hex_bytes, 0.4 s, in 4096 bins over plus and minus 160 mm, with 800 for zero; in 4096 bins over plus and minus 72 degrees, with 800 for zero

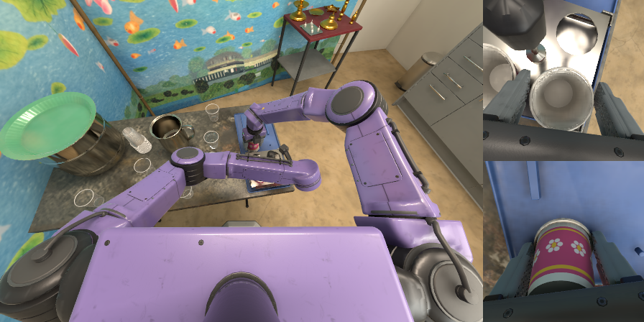R 55 678 428, 0 100 0, 95 0 32, 67. L 161 620 270, -12 88 46, 97 -1 26, 77. Base. Head 0 63. Camera 698, 0 89 45, 100 0 0

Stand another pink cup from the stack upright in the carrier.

7FC8007288008008004AF89B7FC6418008008002F5800800800800800
